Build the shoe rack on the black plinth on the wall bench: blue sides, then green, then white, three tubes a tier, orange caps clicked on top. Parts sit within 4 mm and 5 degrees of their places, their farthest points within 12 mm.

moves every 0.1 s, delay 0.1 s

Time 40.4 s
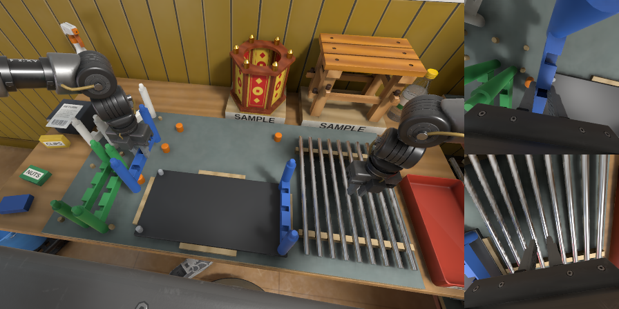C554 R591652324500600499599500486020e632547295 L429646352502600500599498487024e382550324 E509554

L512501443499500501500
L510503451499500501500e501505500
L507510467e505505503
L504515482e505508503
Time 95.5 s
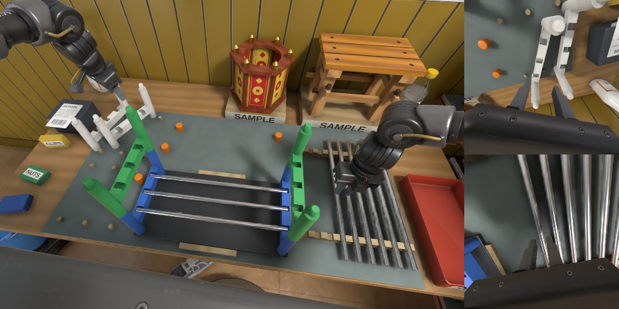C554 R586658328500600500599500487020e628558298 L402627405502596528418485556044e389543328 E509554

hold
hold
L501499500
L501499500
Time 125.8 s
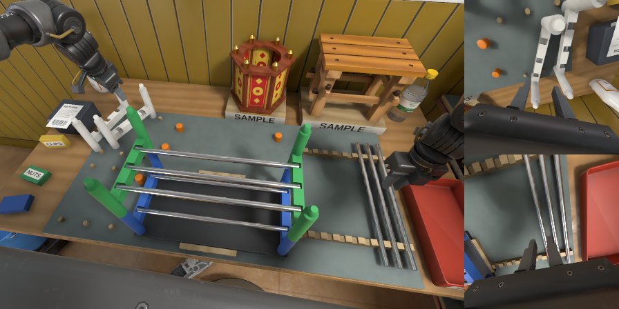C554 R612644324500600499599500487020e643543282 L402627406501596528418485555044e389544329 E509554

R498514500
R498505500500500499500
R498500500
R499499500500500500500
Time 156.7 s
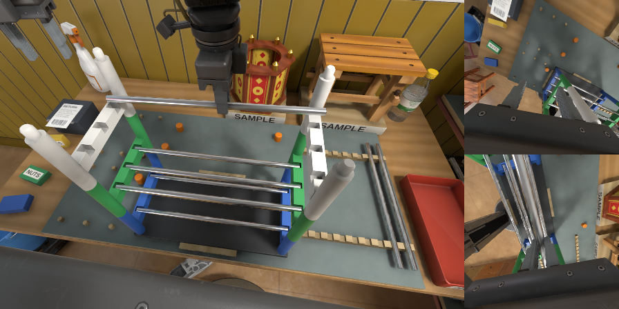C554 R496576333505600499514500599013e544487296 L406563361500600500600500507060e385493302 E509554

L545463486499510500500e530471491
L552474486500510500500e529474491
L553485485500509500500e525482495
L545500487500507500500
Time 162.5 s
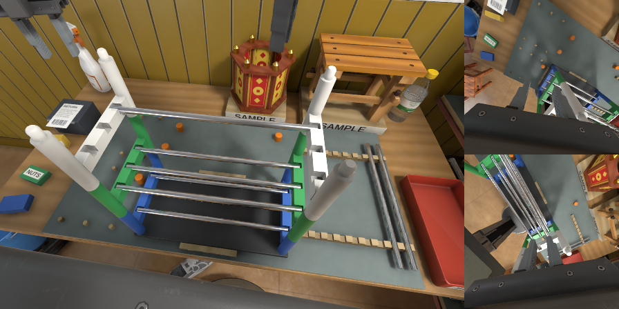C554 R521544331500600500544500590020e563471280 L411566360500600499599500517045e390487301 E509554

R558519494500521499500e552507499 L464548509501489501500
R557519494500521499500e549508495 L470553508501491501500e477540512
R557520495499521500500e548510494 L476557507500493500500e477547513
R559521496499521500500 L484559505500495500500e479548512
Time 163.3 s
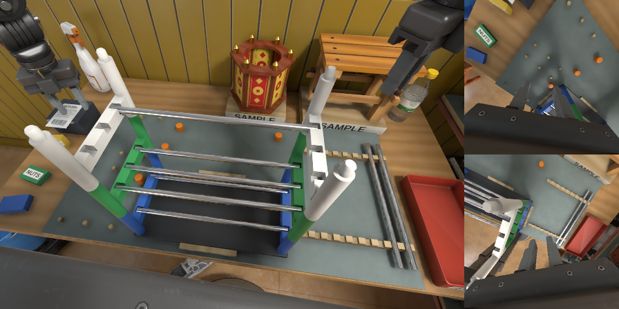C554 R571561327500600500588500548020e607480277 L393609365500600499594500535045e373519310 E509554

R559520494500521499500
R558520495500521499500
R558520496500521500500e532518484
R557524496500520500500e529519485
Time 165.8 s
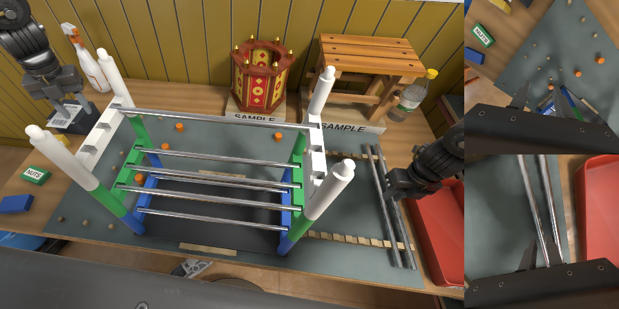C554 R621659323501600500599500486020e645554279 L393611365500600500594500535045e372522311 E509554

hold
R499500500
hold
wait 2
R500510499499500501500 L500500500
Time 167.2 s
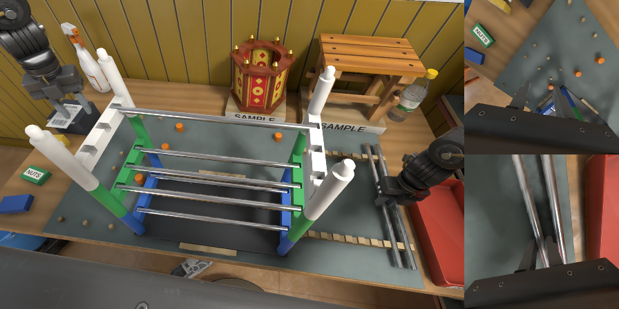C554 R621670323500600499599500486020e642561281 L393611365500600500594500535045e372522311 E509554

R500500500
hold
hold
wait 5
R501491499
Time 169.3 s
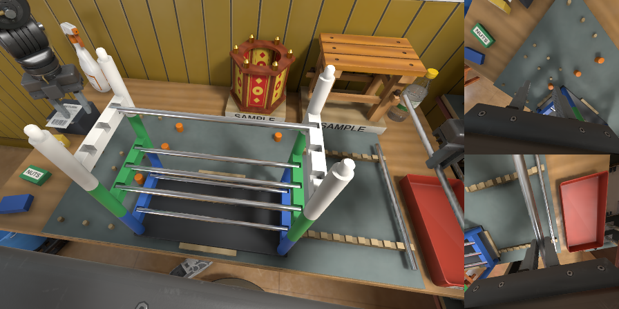C554 R621609323499600500599500486013e646524270 L393611365500600500594500535045e372522311 E509554

R500438500e484453489
R500438500e480452488
R499439500500499500500e477453488
R495439500500498500500e474455489
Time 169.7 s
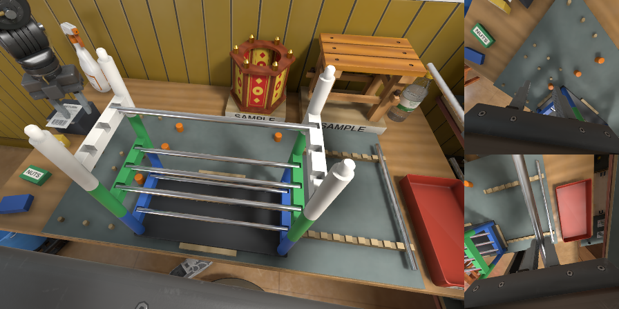C554 R621583323499600499599501486013e640504265 L393611365500600500594500535045e372522311 E509554

R489441500500496500500e472459492
R476448499500492499500e468461494
R462457499500487499500e467465497
R450472498500482499500e471475501
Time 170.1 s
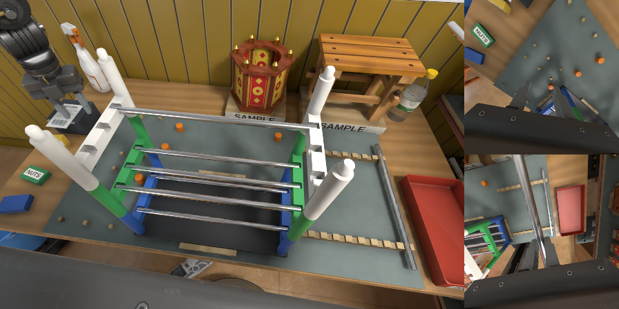C554 R616559323500600500600500493013e628487261 L393611365500600500594500535045e372522311 E509554

R442485498499480500500e476484506
R439494498499479500500e477488510
R440498498500478500500e477490512
R439499498500478500500e476491514
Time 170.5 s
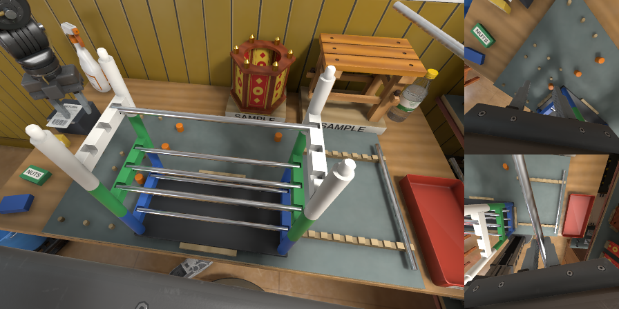C554 R593551322501600499598499521013e617478263 L393611365500600500594500535045e373522311 E509554

R438499498499478500500e472491516
R438500498499478501500e470492517
R438500498499479501500e470496519
R438499498500478500500
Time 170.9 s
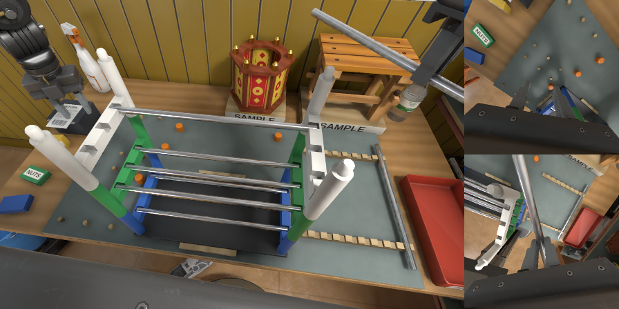C554 R568550321503600499586498551013e604474270 L393611365500600500594500535045e372522311 E509554

R438499498500478500500
R437499498499478500500
R437499498499478501500
R438499498499479501500
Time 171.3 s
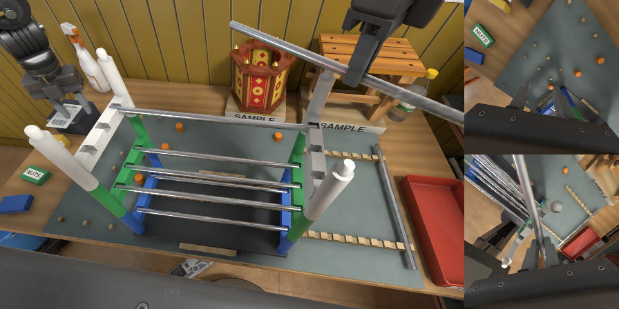C554 R541550320504600499566498575013e587471277 L393611365500600500594500535045e372522311 E509554

R439500498499479500500
R440502498500478500500
R441507498500479500500
R445519498499481500500
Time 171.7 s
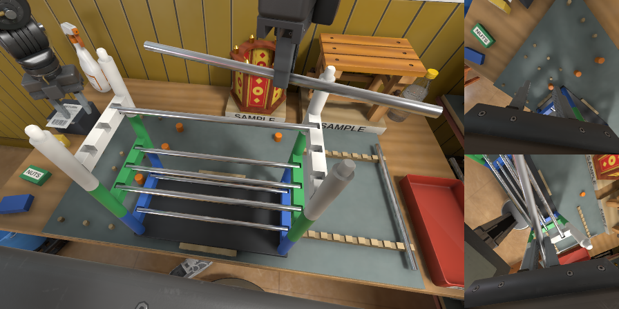C554 R516550319505600499539499592013e566471281 L393611365500600500594500535045e372522311 E509554

R454533499499484500500
R469545500500489501500e476520520
R484550500500494501500
R495543500
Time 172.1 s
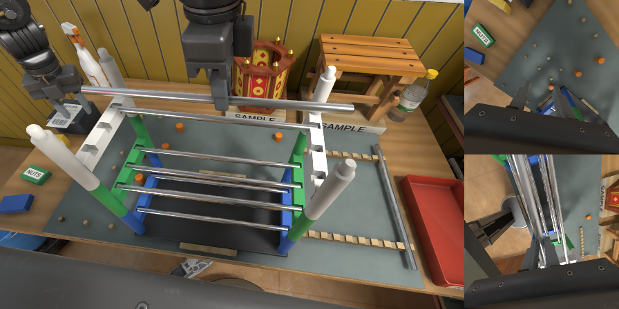C554 R496563319506600499516500599013e549478287 L393611365500600500594500535045e373522311 E509554

R501530500
R502515500
hold
hold
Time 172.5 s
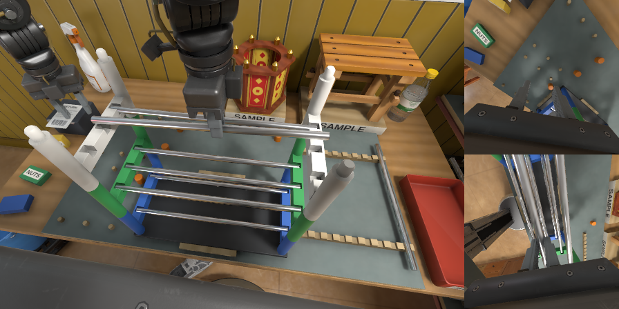C554 R494576318505600499514501599013e547484294 L393611365500600500594500535045e372522311 E509554

R500499499
R500500500
R501505501
R501511501
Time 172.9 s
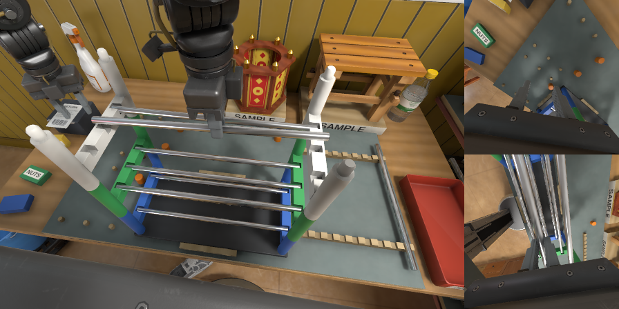C554 R494576318505600499514500599013e547484294 L393611365500600500594500535045e373522311 E509554

R500515500501499501500
R499515500
R500514500500500500500
R500514499
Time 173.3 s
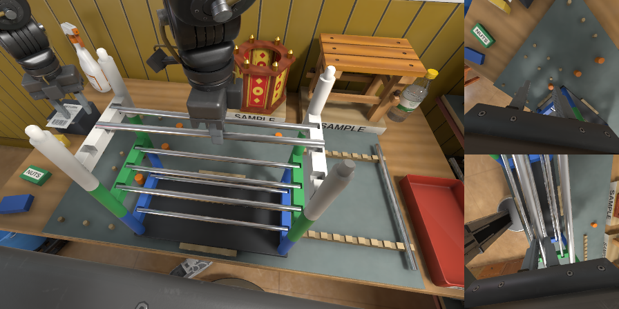C554 R494582319504600500514500599013e547487297 L393611365500600500594500535045e372522311 E509554

R500511500500500501500
R501509499500500502500
R501507499500500501500
R500509499500500502500
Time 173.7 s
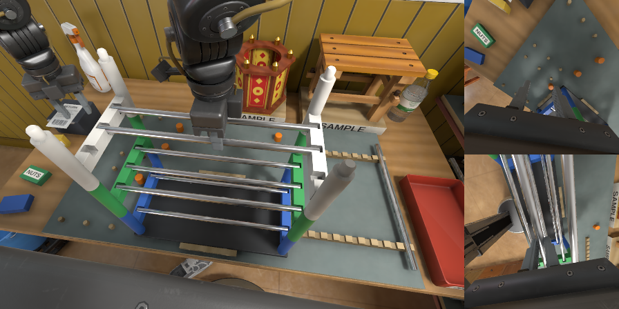C554 R494586319503600500514500599013e548490299 L393611365500600500594500535045e373522311 E509554

R500509499500500502500
hold
hold
hold
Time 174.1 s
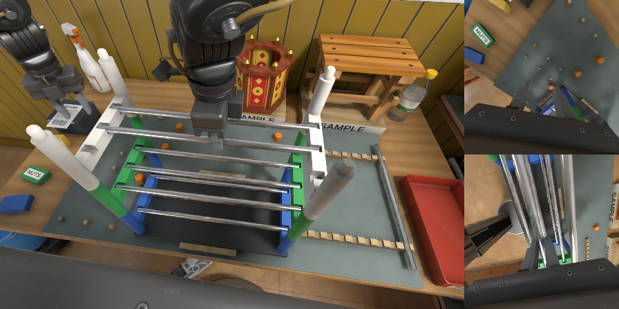C554 R494586319501600501514499599013e549490300 L393611366500600500594500535045e372522311 E509554

R501506499
R501503499499500500510
R501502499499500500507
hold
hold
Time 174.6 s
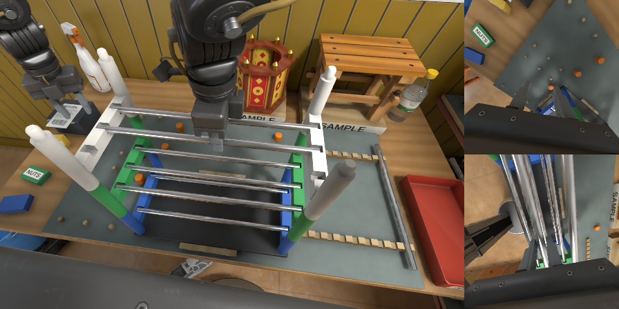C554 R494586319501600500514500599023e549490299 L393611365500600500594500535045e372522311 E509554

R500498500
R500489500
R502477500
R510463500500503500500
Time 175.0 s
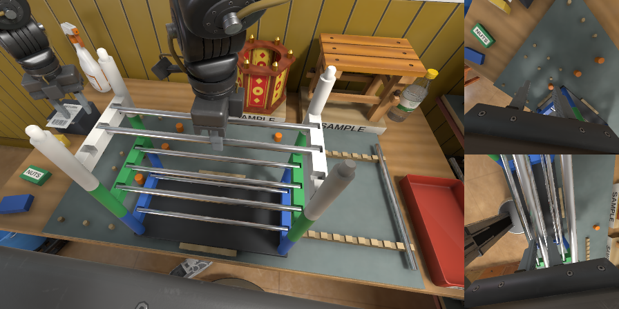C554 R494584319501600500514500599020e549489299 L393611365500600500594500535045e372522311 E509554

R520455500500507500500
R537463500500512501500e536478482
R552479500500516500500
R561497502500520500500
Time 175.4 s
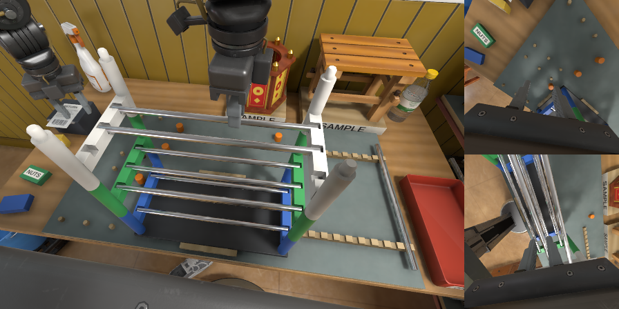C554 R505568319500600500526500597020e559480292 L393611366500600500594500535045e373522311 E509554

R562509502500520500500
R562515502500520500500
R562515502500520500500
R560515501500520499500e549509492
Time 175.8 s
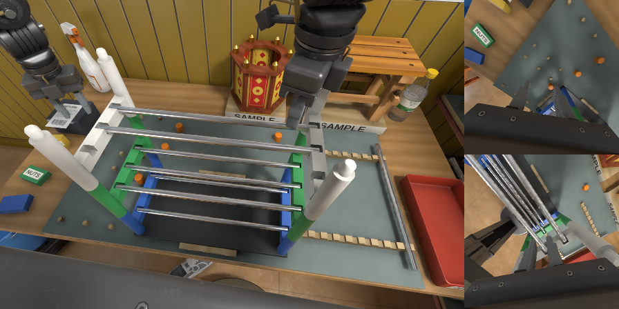C554 R531571320500600500553500585020e582481291 L393611365500600500594500535045e372522311 E509554

R561515500500521499500e547510489
R561515500500520500500e547512487
R561515501500520500500
R561515502500520499500
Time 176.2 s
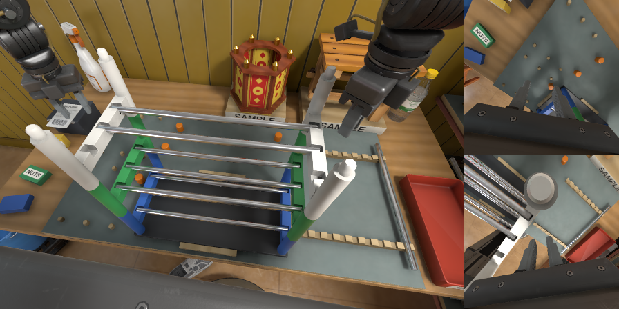C554 R557578320500600500576500565020e604486287 L393611365500600500594500535045e372522311 E509554

R562515502500520499500
R561515501500520500500e539517479
R561515501501520500500
R561514501501520499500
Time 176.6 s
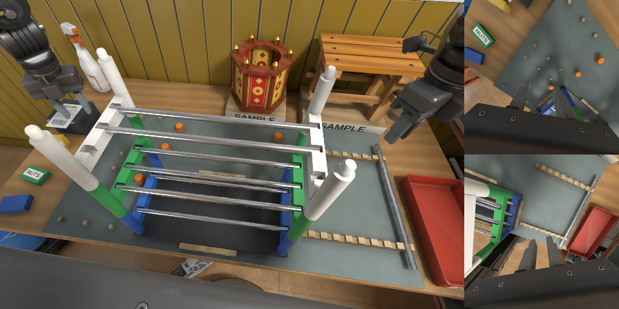C554 R583584321500600500592500540020e622493279 L393611365500600500594500535045e372522311 E509554

R561514502500520499500
R561516503500520500500e527519481
R560518502500520500500e524519482
R557526502500519499500e524529488
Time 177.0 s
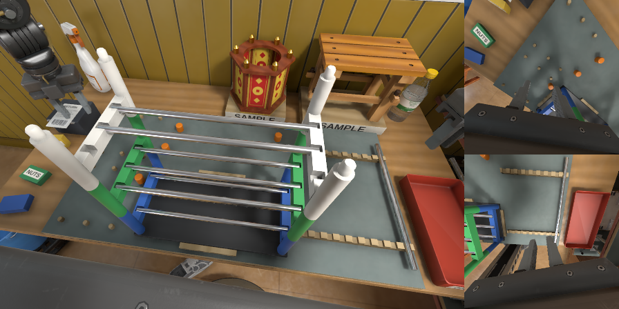C554 R609591321499600500599501511020e636502270 L393611365500600500594500535045e372522311 E509554

R549535502501516499500e522535493
R538546502501512499500e519538498
R527554502500509499500e516543503
R514560501e512547508
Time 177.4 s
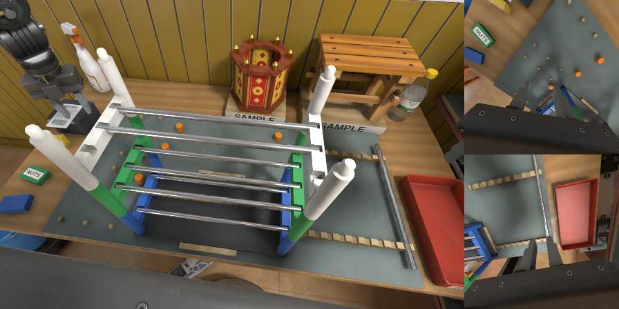C554 R628608322500600500599500489020e645516266 L393611365500600500594500535045e372522311 E509554

R505562501e508547510
R500563502501500500500e505545510
R499563501e502543510
R499561500e499539510
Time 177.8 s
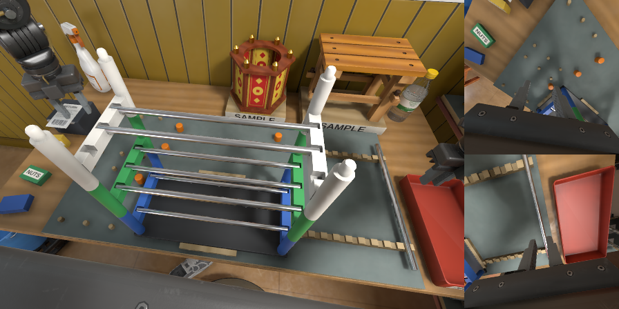C554 R631634322500600499599500486020e649535270 L393611365500600500594500535045e372522311 E509554

R499558501e497535511
R499545501e497531508
R498532501e498526502
R498515501
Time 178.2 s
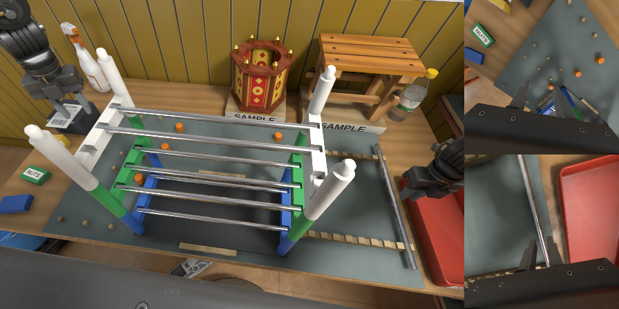C554 R630656321500600499599500487020e648550274 L393611365500600500594500535045e372522311 E509554

hold
hold
hold
hold
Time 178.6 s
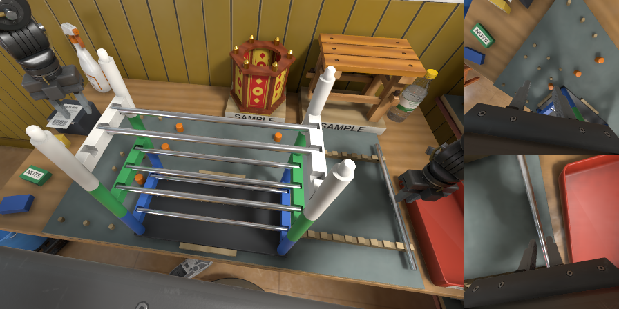C554 R630659322500600500599500487020e648554274 L393611365500600500594500535045e372522311 E509554

hold
R500500501
R499499501
hold
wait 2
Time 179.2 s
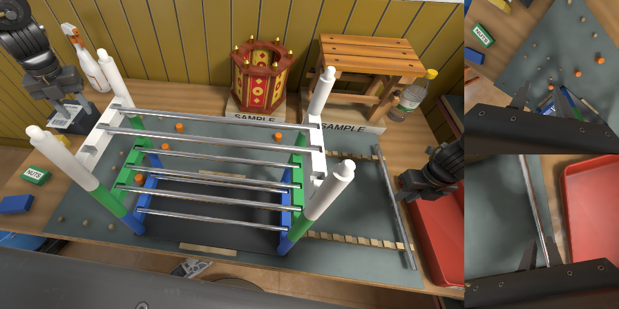C554 R630658322500600500599500487020e647554275 L393611365500600500594500535045e372522311 E509554

R501512500
R501523499
R501529498
R501525500
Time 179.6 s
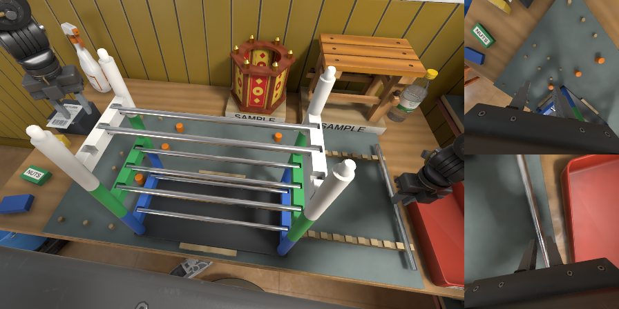C554 R630665322500600500599500487020e647557276 L393611365500600500594500535045e372522311 E509554

R500515500
R500505500
hold
R500499499500500499480
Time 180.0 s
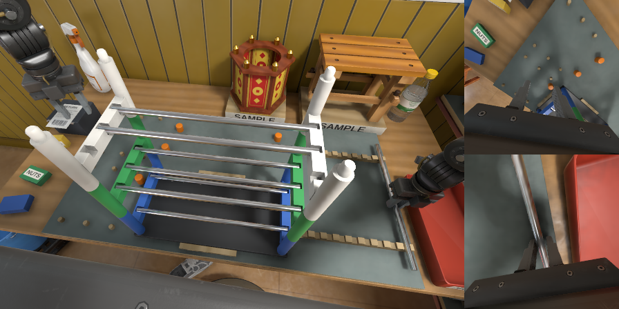C554 R630670322500600500599500487020e645561277 L393611365500600500594500535045e372522311 E509554

hold
R500500500
hold
hold
